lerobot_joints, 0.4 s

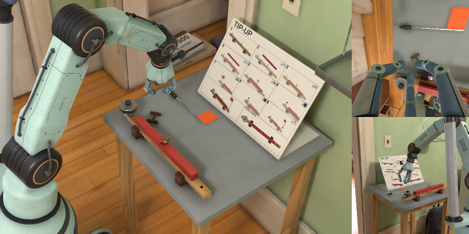R joints -28 13 105 14 41 117, 403 285 131, 4 30 -95, -16 -94 -30, 25, tips 0 -21 146, 17 11 147, -18 11 146. Torso joints 145. Base. Camera 1 -1025 1274, 24 69 -68, 94 -33 0
{"j1.pos": -28.0, "j2.pos": 13.4, "j3.pos": 105.4, "j4.pos": 13.8, "j5.pos": 41.4, "j6.pos": 117.1, "grip.pos": 18, "thumb_x.pos": 0.0, "thumb_y.pos": -20.8, "thumb_z.pos": 146.4, "index_x.pos": 17.5, "index_y.pos": 10.5, "index_z.pos": 146.6, "middle_x.pos": -17.6, "middle_y.pos": 10.5, "middle_z.pos": 146.5, "t1.pos": 145.1, "forward.pos": 0.0, "left.pos": 0.0, "turn_left.pos": 0.0}

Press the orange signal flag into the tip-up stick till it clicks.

{"j1.pos": -17.8, "j2.pos": 23.0, "j3.pos": 93.3, "j4.pos": 34.9, "j5.pos": 49.8, "j6.pos": 82.6, "grip.pos": 19, "thumb_x.pos": 0.0, "thumb_y.pos": -21.3, "thumb_z.pos": 146.6, "index_x.pos": 18.4, "index_y.pos": 11.1, "index_z.pos": 146.9, "middle_x.pos": -18.4, "middle_y.pos": 11.1, "middle_z.pos": 146.8, "t1.pos": 145.1, "forward.pos": 0.0, "left.pos": 0.0, "turn_left.pos": 0.0}
